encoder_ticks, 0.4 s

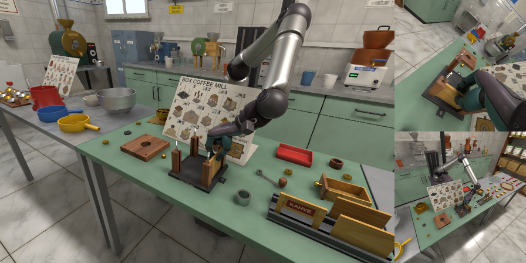R joints -50 57 -35 81 -10 65 118, 552 122 86, 2 -7 -100, 3 -100 7, 2, tips 15 38 124, 23 56 125, 7 55 125, -10 40 59, -21 38 54. Torso joints 666. Base. Camera 1013 303 419, -78 -43 -45, -50 86 4
1480,2695,1647,2974,1936,2782,3394,2,15,38,124,23,56,125,7,55,125,-10,40,59,-21,38,54,666,0,0,2048

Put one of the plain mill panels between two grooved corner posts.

1480,2696,1647,2974,1937,2782,3394,14,15,33,124,23,61,125,7,61,125,-10,40,59,-20,38,54,666,0,0,2048
